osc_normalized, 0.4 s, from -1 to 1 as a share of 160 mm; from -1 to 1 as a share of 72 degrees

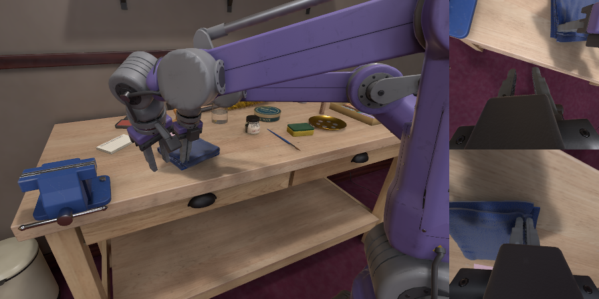R 536 274 910, 24 4 -97, -13 99 1, 3. L 405 393 1000, 39 -18 -90, 20 -94 28, 26. Camera -99 538 1307, 74 -48 -47, -54 -84 1

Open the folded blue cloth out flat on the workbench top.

[0.002, -0.027, 0.117, 0.000, 0.000, 0.000, 0.97, 0.000, 0.000, 0.000, 0.000, 0.000, 0.000, 0.35]
